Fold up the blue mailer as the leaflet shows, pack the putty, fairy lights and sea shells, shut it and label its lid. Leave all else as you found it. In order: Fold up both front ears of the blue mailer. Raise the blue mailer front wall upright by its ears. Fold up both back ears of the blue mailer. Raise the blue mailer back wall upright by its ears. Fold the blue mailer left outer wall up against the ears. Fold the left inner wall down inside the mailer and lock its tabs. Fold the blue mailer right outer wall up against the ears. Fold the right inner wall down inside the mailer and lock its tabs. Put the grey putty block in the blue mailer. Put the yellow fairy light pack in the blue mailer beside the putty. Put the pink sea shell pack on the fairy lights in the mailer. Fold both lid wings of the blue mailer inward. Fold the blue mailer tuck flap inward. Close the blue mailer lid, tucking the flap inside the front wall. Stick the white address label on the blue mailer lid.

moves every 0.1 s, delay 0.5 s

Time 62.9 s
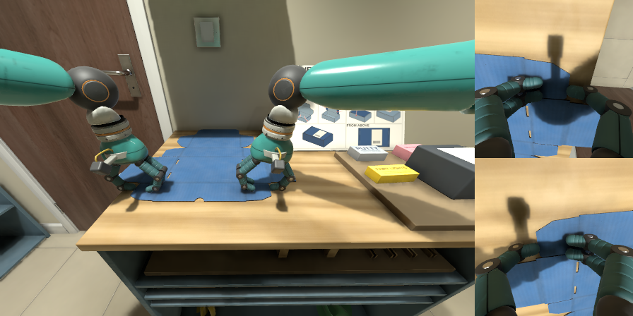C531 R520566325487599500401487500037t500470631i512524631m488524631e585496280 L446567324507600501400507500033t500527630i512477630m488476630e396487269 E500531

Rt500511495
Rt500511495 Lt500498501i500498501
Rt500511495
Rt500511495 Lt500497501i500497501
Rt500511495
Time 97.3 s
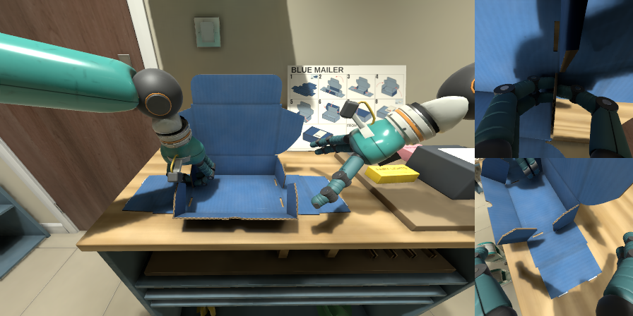C531 R545550319435572526535499593126t500398625i512601629m488599631e629492249 L478565330507596527400506502000t500510629i512495631m488495630e412489278 E500531

R473506500501495503500
R477503501
R486501501
hold
hold
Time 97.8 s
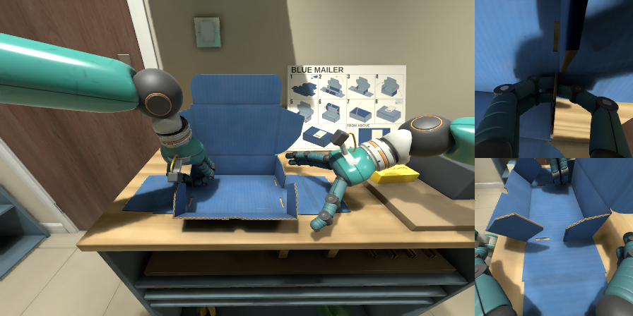C531 R536560318417555507504494600126t500398625i512601629m488599631e618509250 L478565330507596527400506502000t500510629i512495631m488495630e412489278 E500531

hold
R500500501499500500500t500504504m500495503
R500500502498500500500t500512510i500501500m500487508
R500499503498500500500t500512510i500500501m500487508
R501499504498500500500t500498498i500499500m500488508
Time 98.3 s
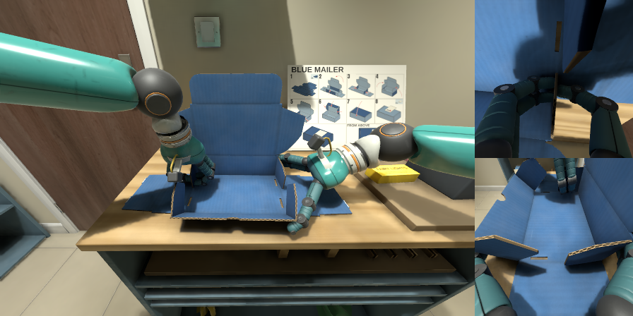C531 R527561318415553504500493600126t500398625i512601629m488599631e613512254 L478565330507596527400506502000t500510629i512495631m488495630e412489278 E500531

R501499504498500500500i500499500m500488508 Li500516484
R500500503498500500500t500499500m500498502
R500500502498500500500t500512508i500496503m500496501
R501500503498500500500t500522514i500490508m500490503
R501500504498500500500t500527514i500484511m500483506
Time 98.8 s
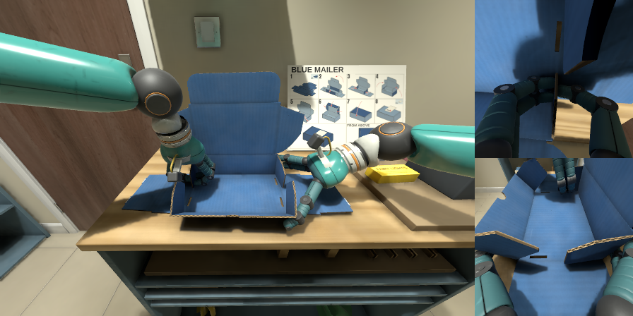C531 R527561319415553503500495600126t500406633i512603629m488588638e612512255 L478565330507596527400506502000t500510629i512495631m488495630e412489278 E500531

R501500504498500500500m500484506
R500499504498501500500t500520509i500484507m500479507
R500499504498501499500t500521509i500481507m500474509
R500500503498501499500t500520508i500484505m500475507
R500500503498501500500t500519507i500488504m500476507
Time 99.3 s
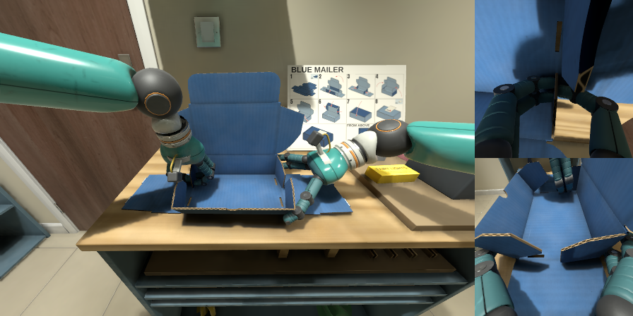C531 R528561320415553500500499600126t500412636i512595634m488580642e611511256 L478565330507596527400506502000t500510629i512495630m488495630e411489278 E500531

R500500503498501500500t500523508i500489505m500472505
R500500504498501500500t500519507i500494503m500479504
Rt500514505i500498501m500484503
R499502502t500511505i500502500m500488503
Rt500509504i500504499m500491502
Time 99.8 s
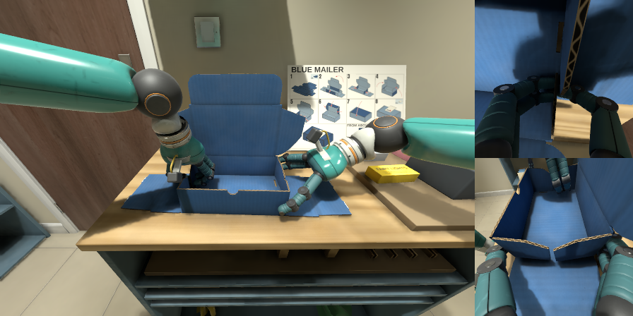C531 R528560321415553498500503600126t500424643i512572645m488571647e610510258 L478565330506596527400506502000t500510629i512495630m488495630e411489278 E500531

R499502502t500508504i500505499m500493502
Rt500507503i500505498m500494501
Rt500506503i500505498m500495502
Ri500505498m500496501
Rt500508503i500501499m500492502
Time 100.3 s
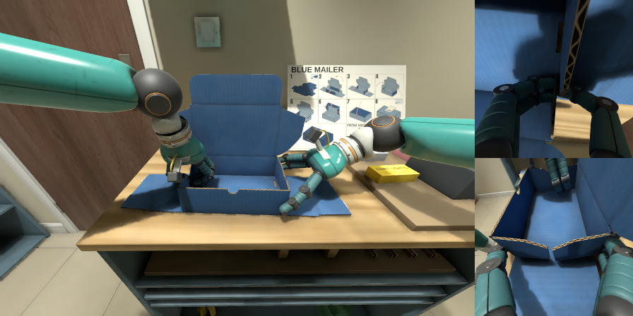C531 R529560322415553497499504600126t500420643i512573646m488570647e609510259 L478565330506596527400506502000t500510629i512495630m488495630e412489278 E500531

Rt500510504i500498501m500490503 Lt500491496i500512491m500507498
Ri500497501 Lt500497499i500505497m500503500
Rt500511504i500496501m500489503 Lt500501500i500499500m500499500
Rt500511505i500496501m500487503 Lt500502500i500498500m500498500
Rt500512505i500497501m500486503 Lt500504500i500497500m500497500
Rt500509504i500501500m500489503 Lt500504500i500495500m500496500
Rt500508504i500503499m500492502 Lt500513501i500483501m500486500
Rt500507503m500494501 Lt500519501i500476501m500481500
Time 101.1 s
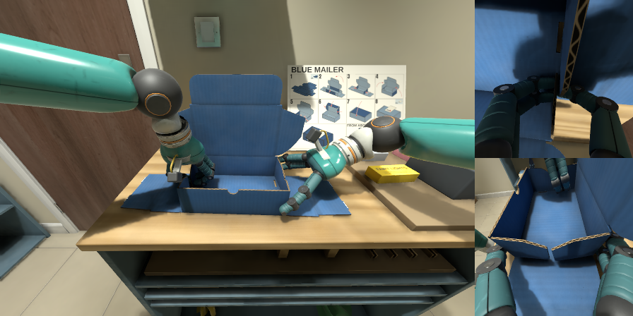C531 R528560322415553497499504600126t500420643i512578644m488570647e609510259 L478565330506596527400506502000t500510629i512495630m488495630e412489278 E500531

Rt500507503i500502499m500496501 Lt500517500i500476500
Ri500499501m500495502 Lt500514500i500476499m500487500
Rt500510504i500493503m500491503 Lt500510501i500487500m500493500
Rt500511505i500489505m500487504 Lt500508502i500499501
Rt500512505i500487505 Lt500507503i500506502
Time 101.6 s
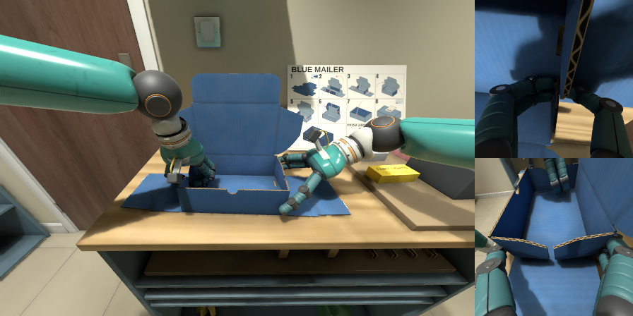C531 R528560322415553497500504600126t500419643i512576644m488571646e609510259 L478566330507596526400506502009t500516629i512491629m488490630e412489278 E500531

Ri500490503m500487503 Lt500504502i500507501
Rt500510504i500499500m500492502 Lt500499502i500503501m500501500
Rt500508504i500505498m500494502 Lt500494500i500503499m500503499
Rt500507503i500508497 Lt500491499i500505498m500505498
Rt500506503m500495502 Lt500491498i500506498m500505498
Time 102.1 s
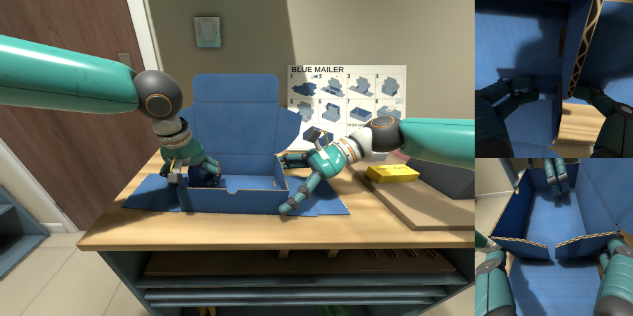C531 R528560322415553498500504600126t500420643i512576644m488571646e609510259 L478566330507596526400506502050t500534628i512463629m488471631e412489278 E500531

Rm500495501 L500499499t500493498i500506499
Rt500508503i500496502m500492502 L500481499498501498500t500497500i500502501m500500501
R500501500500500500500t500510504i500489504m500488503 L498462500497502498500t500504502i500497502m500495502
Rt500511504i500487505m500486504 L495454499497503498500t500505502e488471501
Ri500487505m500485504 L490457497496503497500
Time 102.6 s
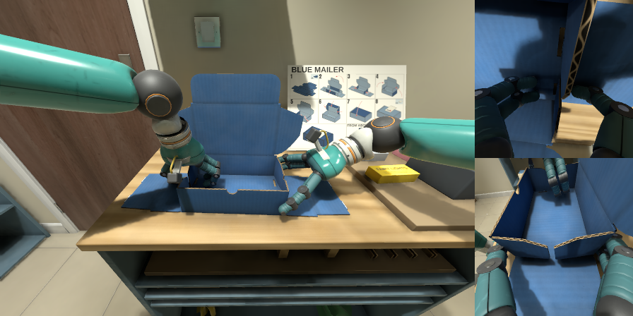C531 R528561322415553498500504600126t500420643i512577644m488572646e609511259 L478566330506596526400506502043t500532629i512470630m488473630e412489278 E500531

Ri500494502m500489503 L476469495493502494500
Rt500508504i500501500m500491503 L463485492490501492500
Rt500506503i500505498m500493502 L458503492491501494500
R500502500t500505503i500506498m500494502 L460517494494501497500
Rt500505502i500504498m500494502 L464529496496500499500
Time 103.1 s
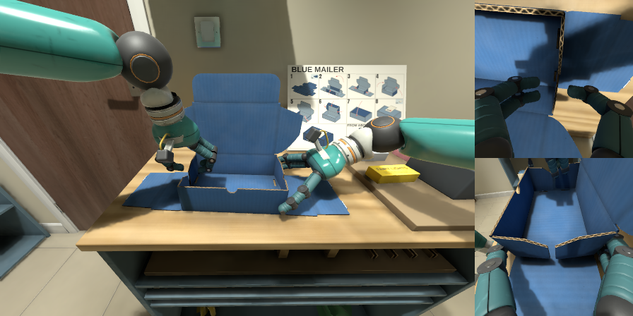C531 R528561322415553498500504600126t500421643i512575645m488572646e609511259 L477553329509597523400509504039t500529629i512472630m488472630e408482278 E500531

Rt500505502i500502499m500495502 L468533497498500501500
Rt500507503i500496502m500491503 L472534498499500502500
R501502500t500509504i500490505m500488504 L479532499499500502500
Rt500511504i500485506m500484504 L489526499
Ri500485505m500484504 L499519500
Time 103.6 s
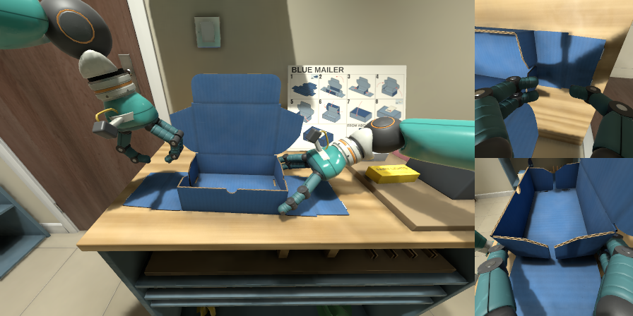C531 R528561322415553498500504600126t500421643i512577644m488573646e609511259 L459548325519598509402519505043t500530630i512471631m488471631e394478270 E500531

R500502499i500490504 L502511500
Rt500509504i500501500m500491503
Rt500507503i500505498m500493502
Rt500506503i500506498m500494502
Rt500505502i500504498m500494502
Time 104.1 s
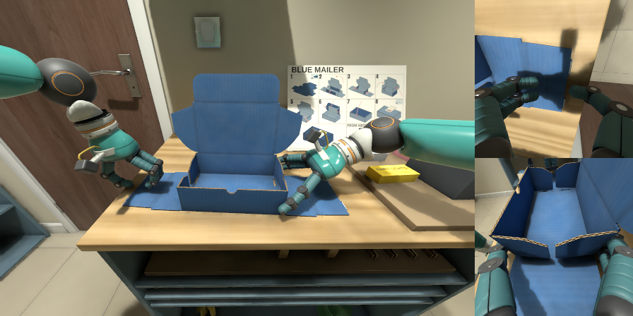C531 R529561323415553498500504600126t500420643i512576645m488572646e609511259 L446564324518598506402518504043t500530630i512471631m488471631e390484265 E500531

R500502500i500502499m500494502 Lt500502502
Rt500506503i500497501m500492503
Rt500507503i500494503m500490503 Lt500502503
Rt500509504i500491504m500488504 Lt500502503
Rt500511504i500486505m500484504 Lt500502503
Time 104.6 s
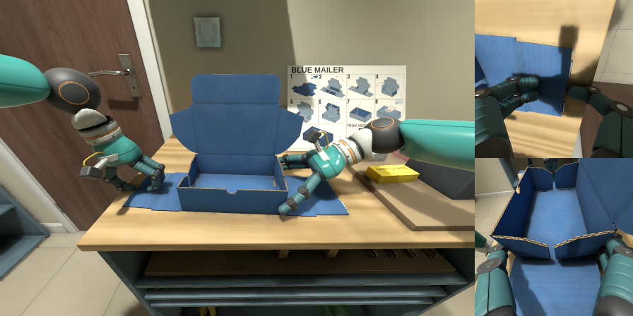C531 R528561322415553498500504600126t500421643i512577644m488572646e609511259 L446567324517598507402517504042t500530628i512471631m488471631e391486266 E500531

Rm500484504 L501503501500500500500t500502503
Ri500490503 L500504504500500501500
Rt500509504i500500501m500490503 L503504505500501502500e506499506
Rt500507503i500505499m500492503 L507503503t500503503e507499507
Rt500506503i500506498m500493502 L511503501
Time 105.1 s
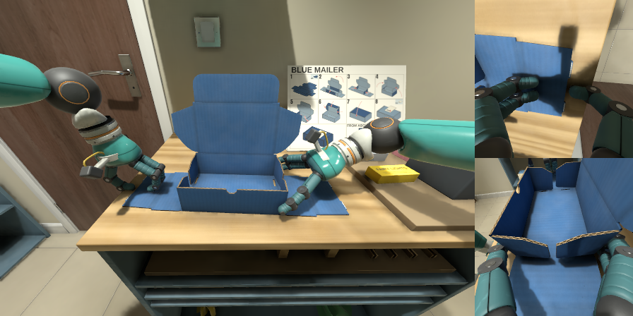C531 R528561323415553498500504600126t500421643i512578644m488573646e609511259 L446566324517598507401517504042t500530629i512471631m488471631e391486266 E500531

Rt500505502i500504498m500494502 L512503499
Ri500500499 L510500499
Rt500507503i500496502m500491503 L508496499499500497500
Rt500508503i500492503m500489503 L508491499499500495500t500496501
Rt500510504i500488505m500486504 L508485499500501492500t500494499
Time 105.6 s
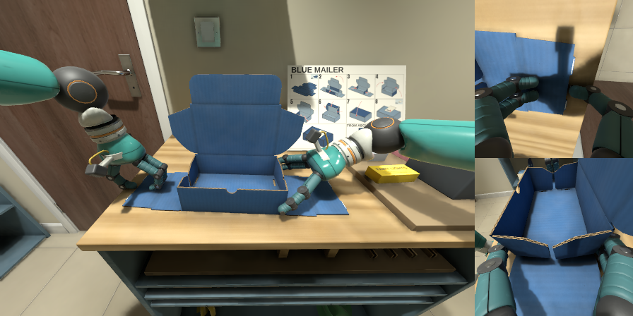C531 R529561322415553498500504600126t500421644i512575645m488572646e609511259 L447566326514599507401513505043t500531630i512471631m488471631e393485268 E500531

Rt500512505i500485505m500485504 L510481500500501488500t500492498
Rt500513505i500487505m500484504 L512479499500501483500t500491497
Rt500510505i500497502m500490503 L512483499499502479500t500489496
Rt500509504i500504499m500492502 L511488499499502478500t500487495
Rt500507504i500506498m500494502 L510492498499502477500t500486495
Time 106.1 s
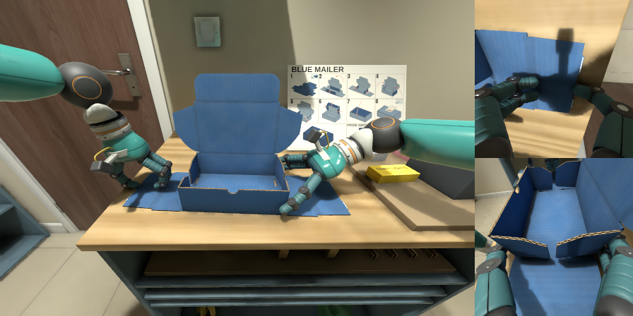C531 R529561322415553498500504600126t500420643i512579643m488572646e609511259 L450564325516599506401515504049t500537633i512471631m488471631e394484268 E500531

Rt500507503i500505498m500495502 L511495498499502476500t500487497
Rt500506503m500495502 L514501498499502481500
Rt500509504i500495502m500492503 L520508497499501489500
Rt500510504i500491504m500490503 L524506497t500502505
Rt500511504i500488504m500488503 L525498498500500502500t500506506e506496509
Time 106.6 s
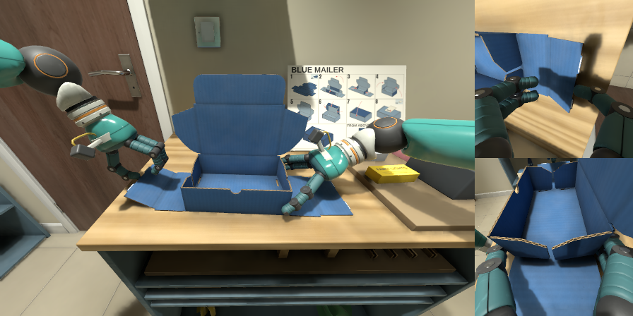C531 R530561323416553498500504600126t500419643i512574646m488571646e609511259 L453555325543590505410543506048t500536630i512471631m488471631e387485262 E500531

Rt500511505i500488505m500486504 L524480500501500500500t500506504e504488509
Rt500511505m500486504 L526472499500501492500t500505503
Rt500509504i500498501m500490503 L530472499499501487500t500504502
Rt500508503i500503499m500493502 L533478498499501485500t500503501
Rt500507503i500505498m500494502 L535484498499501485500
